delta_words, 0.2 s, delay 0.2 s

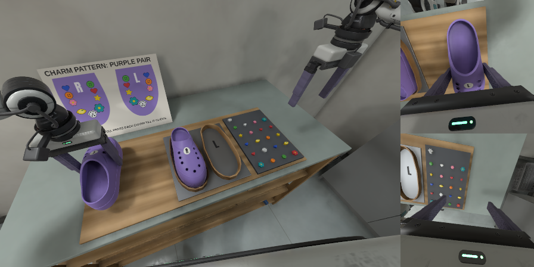R 376 307 427, 0 100 0, 94 0 35, 128. L -311 422 228, 1 100 0, -94 1 -34, 93. Base. Head -7 49. Camera 1335, 0 76 65, 100 0 0

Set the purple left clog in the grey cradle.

R right 0 L right 59 up 60 away 17 cw 14 close 10 E500500
